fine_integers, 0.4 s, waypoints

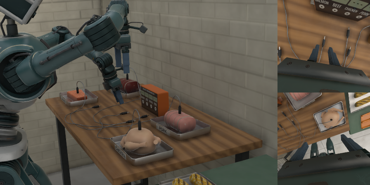R 400 -117 1164, 0 0 -100, 0 -100 0, 110. L 464 266 924, 29 4 -96, 13 -99 0, 31. Base. Camera 86 -1483 1446, 25 93 -26, 96 -28 -5
39998,-11704,116408,-31409,26,-1,11000,46415,26553,92418,-30772,-2068,-4596,3052,0,0,0

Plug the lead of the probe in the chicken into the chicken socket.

39991,-11703,116409,-31408,26,2,11000,47782,26751,86303,-30758,-2210,-4724,3052,2,0,0
